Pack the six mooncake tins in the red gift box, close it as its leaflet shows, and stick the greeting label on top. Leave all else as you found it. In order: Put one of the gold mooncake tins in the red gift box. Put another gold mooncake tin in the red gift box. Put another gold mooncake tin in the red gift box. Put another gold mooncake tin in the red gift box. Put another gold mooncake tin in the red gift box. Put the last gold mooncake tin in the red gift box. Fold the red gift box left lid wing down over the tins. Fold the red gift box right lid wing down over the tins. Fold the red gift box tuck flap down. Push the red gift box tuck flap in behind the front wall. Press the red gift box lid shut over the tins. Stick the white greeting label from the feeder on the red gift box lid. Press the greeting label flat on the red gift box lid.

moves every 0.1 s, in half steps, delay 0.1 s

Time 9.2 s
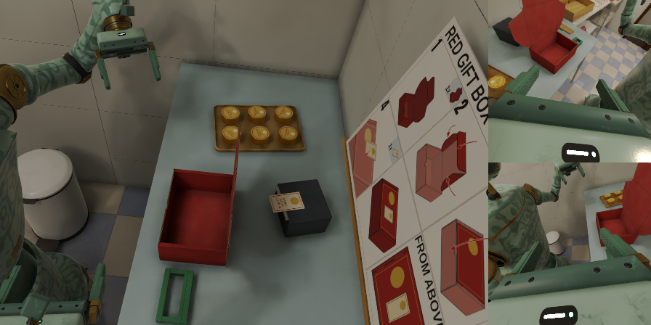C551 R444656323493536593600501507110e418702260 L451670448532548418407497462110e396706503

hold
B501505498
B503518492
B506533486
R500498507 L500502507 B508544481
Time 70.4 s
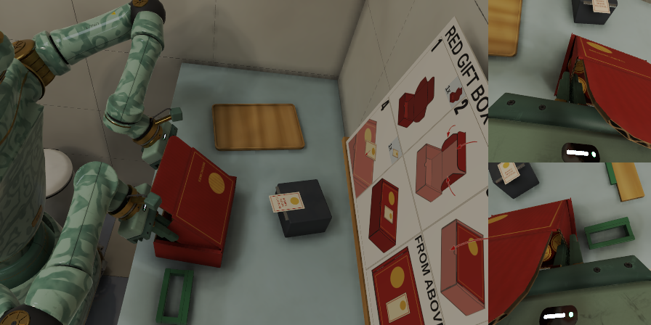C551 R484705364566575493488500401003e439657298 L487706413566575494492498400004e455647487

hold
hold
R498500501
R498500501502498499533
hold
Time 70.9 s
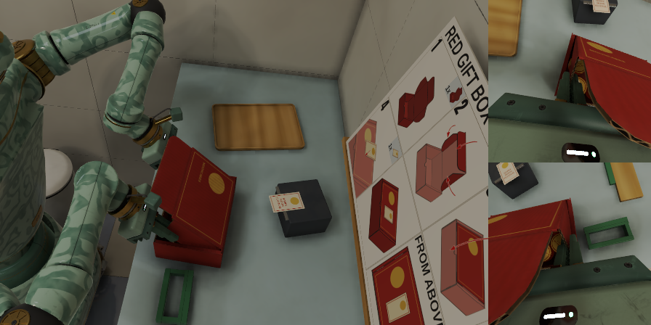C551 R484705364566575492488500401003e439657298 L487706413566575494492498400004e455647487

hold
R500498500
R494496502
R475492506500496503500e496474501
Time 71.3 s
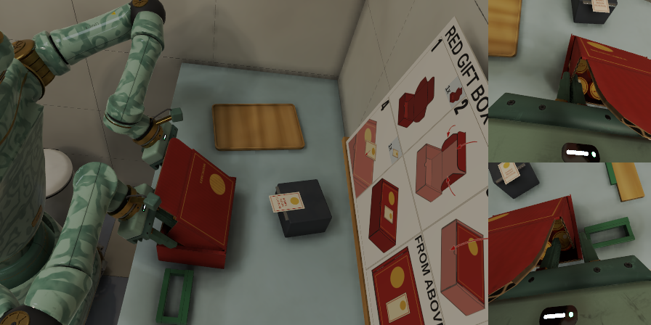C551 R483705364566575493489501401036e439657297 L487706413566575494492499400003e455647486

R452484508e494462505
R439476508e494462505
R438474496
R454484454
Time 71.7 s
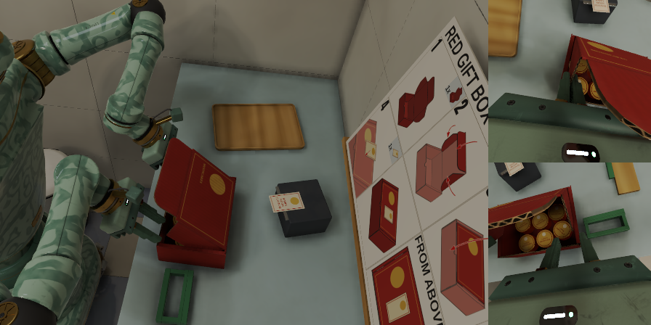C551 R473701366566575494491501400036e438651298 L487706413566575494492499400003e455647486

R475494412501498502500
R492496392505490504500
R501494400513484508500
R498494437529488519500
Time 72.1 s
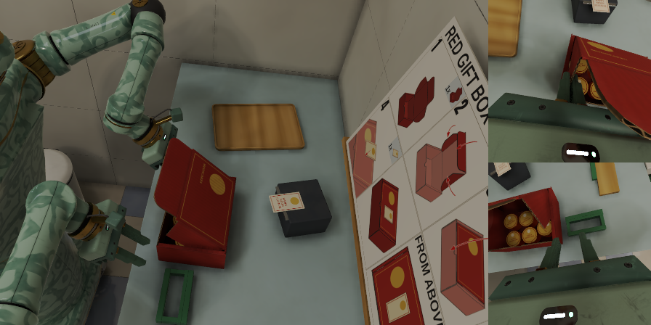C551 R469700349565576500496503400036e425653282 L487706413566575494492499400003e455647486

R493496473544494530500
R490496493553498535500
R489492495554498537500
R490488500554498537500
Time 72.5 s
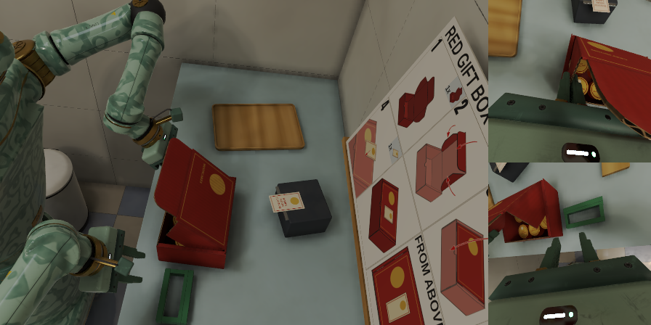C551 R467699342547583529496534406036e405663267 L487706413566575494492499400003e455647486

R491486504556498536500
R493484508556498536500
R496482508557498537500
R498478511557498537500
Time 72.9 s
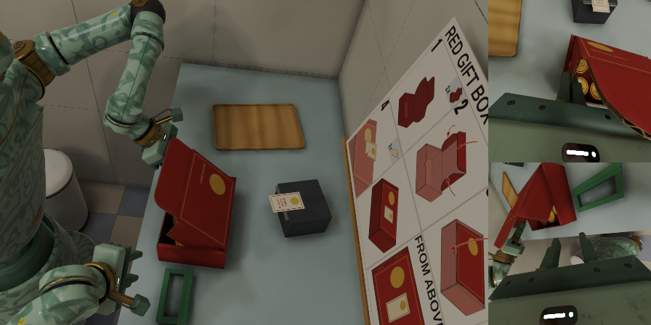C551 R466696343526574562485566426036e398669264 L487706413566575494492499400003e455647486

R502476516556498536500
R507474520556498536500
R511472522558498535500
R513472525556498536500
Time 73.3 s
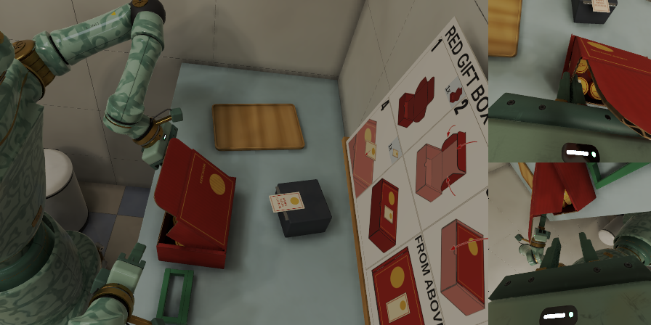C551 R467691346509548587466584458036e399674264 L487706413566575494492499400003e455647486

R518470529556498536500e531532515
R522470531558498535500e534536520
R525470531558498535500
R522474531550498531500
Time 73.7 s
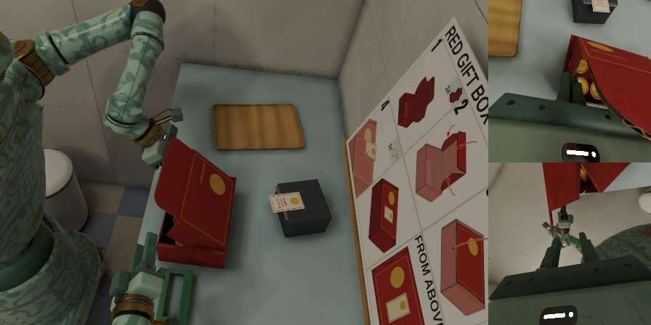C551 R472685351501510600445583492036e404681267 L487706413566575494492499400003e455647486

R518478531538498524500
R511482542523500515500
R503486555512500506500
R499488563
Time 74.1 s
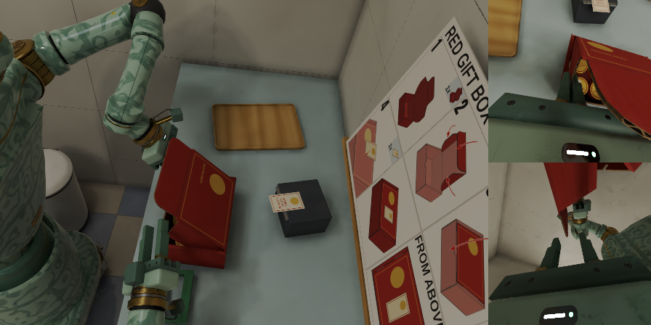C551 R475680359500486599434574511036e410688272 L487706413566575494492499400003e455647486

R499490563501500502500
R498490558
R498490548
R498494528
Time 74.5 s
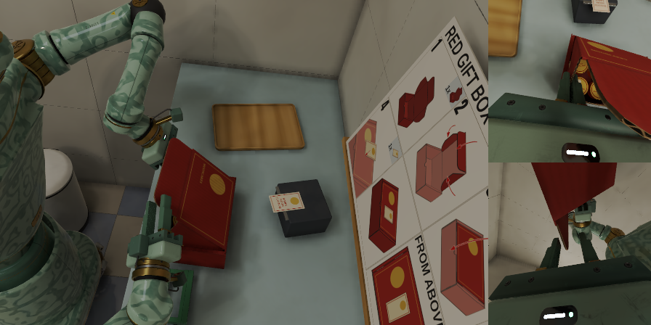C551 R475678372500485599433573511036e416690276 L487706413566575494492499400003e455647486

hold
L500500500500500500500
R500498500
R498498501500500500464 L500500500500500500537
hold
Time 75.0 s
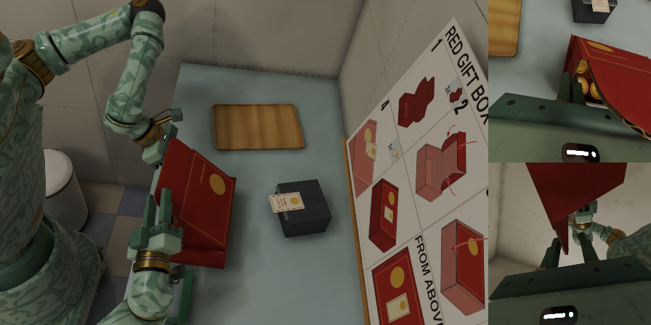C551 R475678374500485599433573511036e418691277 L487706413565575494492499400003e455647487

hold
hold
L496498501
L480490503
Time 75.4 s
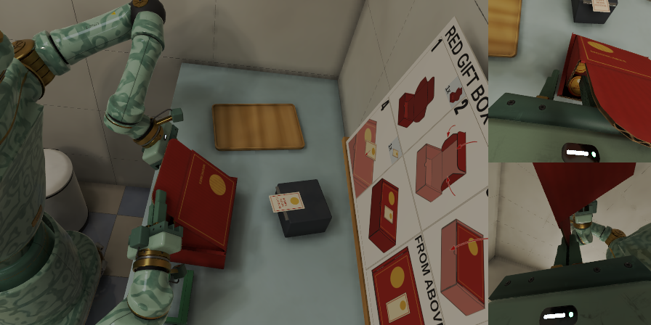C551 R475678374500486599433573511002e418690277 L487706413565575494492499400040e455647486

L461482504
L449478505
L447478509
L459480525
